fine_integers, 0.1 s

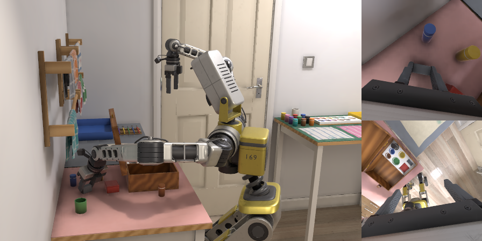R 357 -189 377, 0 0 -100, 0 -100 0, 110. L 587 268 28, 49 -25 -84, -45 -89 0, 43. Base. Camera -196 1631 716, 26 -93 -25, -96 -27 2
35653,-18906,37683,31414,9,4,11000,58719,26832,2775,28135,-6642,8356,4271,0,0,0

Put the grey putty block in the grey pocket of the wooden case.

35652,-18905,37683,31411,6,3,11000,58497,26855,3076,28137,-6656,8342,3807,-6,0,1
